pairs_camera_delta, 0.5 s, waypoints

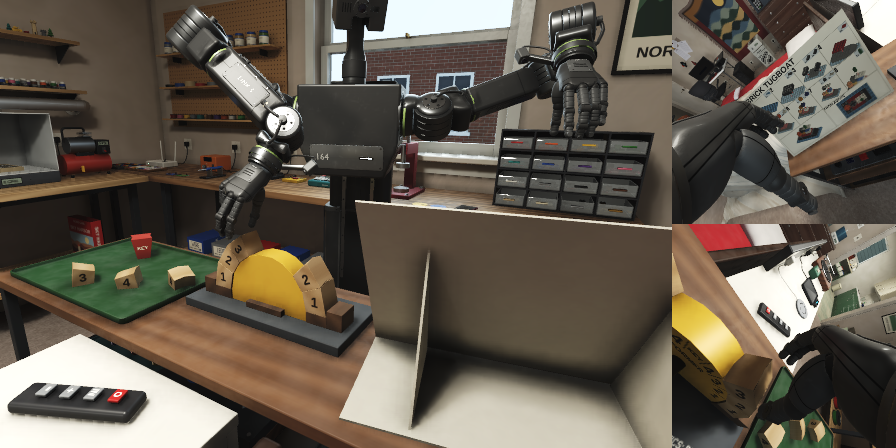R -177 5 697, -28 87 40, -46 25 -86, 57, tips 12 4 105, 20 74 106, 5 74 106, -8 35 50, -18 34 45. L 378 -155 630, -2 96 27, 25 -25 94, 81, tips 13 10 103, 18 -89 104, 3 -89 105, -11 -90 102, -24 -88 86. Base. Camera 353, 2 -96 -27

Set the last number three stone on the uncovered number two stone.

R: position x=-203 y=+9 z=+55 rotation rx=-1.7 ry=-29.8 rz=-20.2 grip=+3 thumb thumb_x=+0 thumb_y=-1 thumb_z=+0 index index_x=+0 index_y=+2 index_z=+0 middle middle_x=+0 middle_y=+3 middle_z=+0 ring ring_x=+0 ring_y=-1 ring_z=+5 little little_x=+1 little_y=-1 little_z=+4 | L: position x=-2 y=-1 z=+1 rotation rx=+0.0 ry=+0.0 rz=-0.1
